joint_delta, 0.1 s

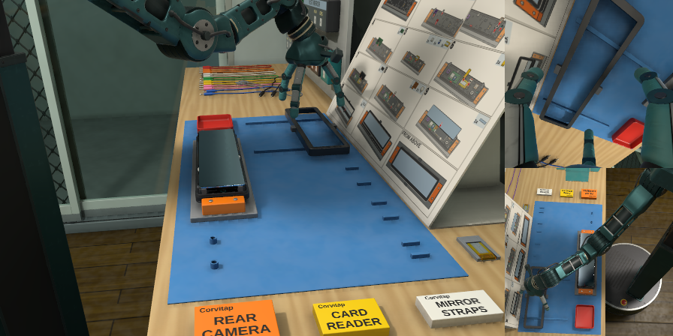R joints -73 48 59 -26 -77 -138, 299 550 83, 0 -1 -100, -87 -50 1, 148, tips 0 -84 153, 73 42 152, -73 42 152. Torso joints 639. Base. Camera 594 -423 370, -37 83 -41, 92 40 -2

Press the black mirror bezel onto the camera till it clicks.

R500501461494540520500t500500500i500500500m500500500 B500500500
